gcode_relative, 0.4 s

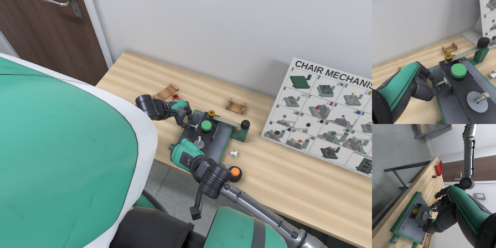R 331 -29 945, 61 1 -79, 0 100 0, 56, tips 15 -1 124, 15 96 125, 6 43 74, -10 40 66, -21 39 60. L 474 44 869, -1 -38 -93, -100 -1 1, 3, tips 16 -35 124, 16 -60 125, 6 -45 62, -10 -43 56, -22 -42 51. Base. Camera 9 -166 1664, 49 23 -84, 41 -91 -1

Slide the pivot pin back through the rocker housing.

T1 G91 G1 X0.0 Y0.0 Z0.0 A0.0 B0.0 C0.0 S56.0
T2 G91 G1 X0.1 Y-6.0 Z0.1 A0.0 B0.0 C0.0 S0.0
